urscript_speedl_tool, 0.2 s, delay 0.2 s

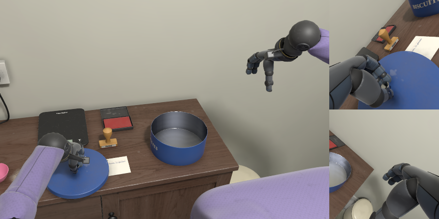R 313 466 815, 0 100 0, -28 0 96, 83, tips 17 -11 104, 26 92 107, 7 92 107. L -229 746 694, 0 100 1, -2 1 -100, 10, tips 17 -27 105, 26 -53 106, 7 -53 106. Camera 784, 4 59 81, 100 -6 0

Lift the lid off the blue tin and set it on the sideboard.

speedl(in_tool([0.000, 0.000, 0.000, 0.00, 0.00, 0.00]), a=5) # right
rq_move(0) # right
set_thumb([0.000, 0.000, 0.000]) # right
set_index([0.000, 0.000, 0.000]) # right
set_middle([0.000, 0.000, 0.000]) # right
speedl(in_tool([0.001, 0.001, -0.008, 0.00, 0.00, 0.00]), a=5) # left
rq_move(255) # left
set_thumb([-0.011, 0.078, 0.037]) # left
set_index([0.000, -0.064, 0.031]) # left
set_middle([0.000, -0.036, 0.016]) # left
